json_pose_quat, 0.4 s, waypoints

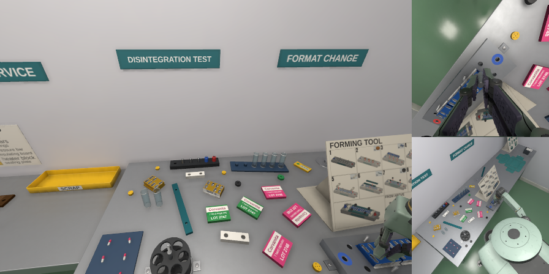R 513 -370 124, 10 -7 -99, 58 82 0, 9. Base. Camera 245 15 541, 86 14 -49, 16 -99 0
{"arm": {"position": [0.513, -0.370, 0.124], "rotation": [0.060, 0.301, 0.952, -0.019], "gripper": 0.009}, "base": [0.000, 0.000, 0.000]}

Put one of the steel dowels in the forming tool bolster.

{"arm": {"position": [0.512, -0.370, 0.087], "gripper": 0.000}}
